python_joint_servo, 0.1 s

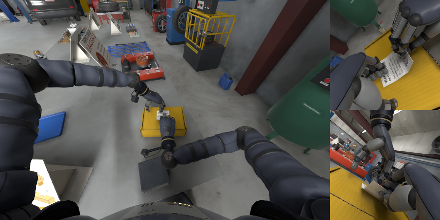R joints 55 20 -107 115 -39 -100 99, 485 9 910, 78 5 -63, 63 3 78, 0, tips 16 46 123, 21 55 125, 6 54 125, -11 45 119, -28 53 110. L joints 104 25 -126 84 -43 39 126, 551 61 919, -1 9 -100, -7 99 9, 54, tips 15 -12 125, 21 -81 125, 4 -81 125, -13 -82 122, -27 -84 109. Torso joints 701. Base. Head 0 49. Camera 129 0 1409, 66 0 -76, 0 -100 0
right.servo_j([0.951, 0.342, -1.859, 2.000, -0.687, -1.740, 1.735])
right.gripper.move(0.000)
right.move_thumb(0.016, 0.046, 0.123)
right.move_index(0.021, 0.055, 0.125)
right.move_middle(0.006, 0.054, 0.125)
right.move_ring(-0.011, 0.045, 0.119)
right.move_little(-0.028, 0.053, 0.110)
left.servo_j([1.811, 0.439, -2.204, 1.470, -0.759, 0.678, 2.197])
left.gripper.move(0.054)
left.move_thumb(0.015, -0.012, 0.125)
left.move_index(0.021, -0.081, 0.125)
left.move_middle(0.004, -0.081, 0.125)
left.move_ring(-0.013, -0.082, 0.122)
left.move_little(-0.027, -0.084, 0.109)
torso.move(0.701)
base.move(0.000, 0.000, 0.000)
head.move(-0.001, 0.856)

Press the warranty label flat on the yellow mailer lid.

right.servo_j([0.950, 0.343, -1.860, 2.000, -0.687, -1.742, 1.736])
right.move_thumb(0.021, 0.076, 0.105)
right.move_index(0.019, 0.028, 0.109)
right.move_middle(0.005, 0.039, 0.115)
right.move_ring(-0.011, 0.044, 0.118)
left.servo_j([1.781, 0.396, -2.205, 1.443, -0.763, 0.648, 2.208])
left.gripper.move(0.053)
head.move(0.001, 0.856)
